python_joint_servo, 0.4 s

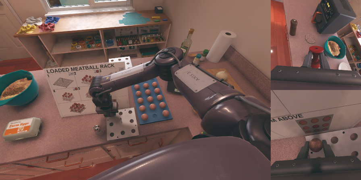R joints 78 11 -109 80 -67 -16 -1, 480 -21 30, 14 -5 -99, -33 -95 0, 39. L joints 119 97 -103 121 -77 -35 -8, 481 506 346, 61 42 -67, 77 -51 38, 21. Torso joints 904. Base. Head -23 53. Camera 125 -27 693, 55 -24 -80, -40 -92 0
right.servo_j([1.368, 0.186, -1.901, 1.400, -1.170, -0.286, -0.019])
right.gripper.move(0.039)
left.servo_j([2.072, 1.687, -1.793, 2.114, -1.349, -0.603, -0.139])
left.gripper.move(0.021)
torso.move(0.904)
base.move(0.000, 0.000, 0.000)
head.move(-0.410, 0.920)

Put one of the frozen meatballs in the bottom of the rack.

right.servo_j([1.370, 0.187, -1.899, 1.403, -1.171, -0.286, -0.018])
right.gripper.move(0.052)
left.gripper.move(0.009)
